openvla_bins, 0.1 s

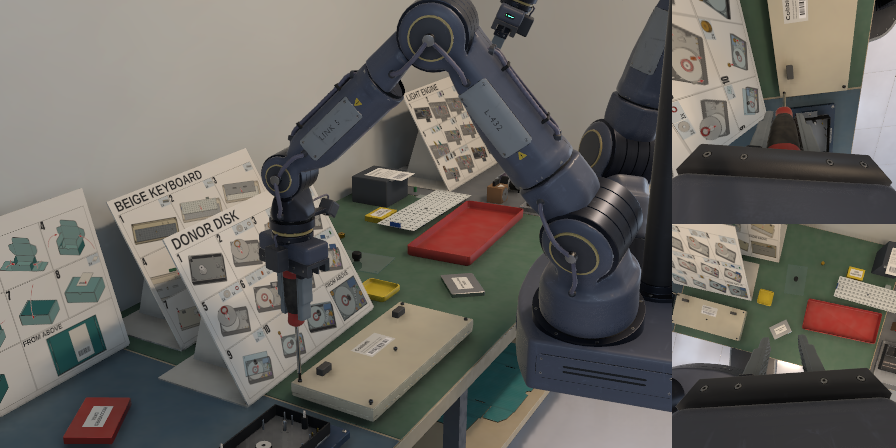R 293 -310 1699, -36 84 41, 23 -34 91, 38. L -63 132 1375, 2 94 34, 71 23 -67, 29. Base. Camera 754, -2 -94 -34

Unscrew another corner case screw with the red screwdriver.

128 128 128 128 128 128 89 128 128 128 128 85 111 1 128 128 128
